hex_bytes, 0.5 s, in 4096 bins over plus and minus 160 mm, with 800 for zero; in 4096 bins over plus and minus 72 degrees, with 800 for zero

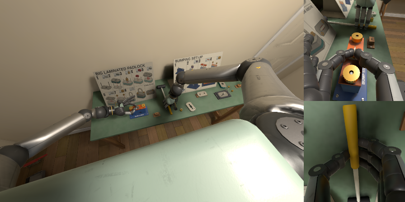R 137 729 398, -9 100 2, -96 -8 -25, 12, tips 0 -16 144, 23 14 146, 0 14 146, -23 14 147. L -118 644 341, 89 31 33, 34 4 -94, 0, tips 0 7 144, 23 -78 145, 0 -6 146, -23 -79 145. Base. Head -16 58. Camera 1600, 0 85 52, 100 0 0

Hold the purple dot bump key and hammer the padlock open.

7FA78A7A95EB7E2807FFF800800800800800800800800800800800800802801804800800800FFF800800800800800800800800800800800800800800800800800
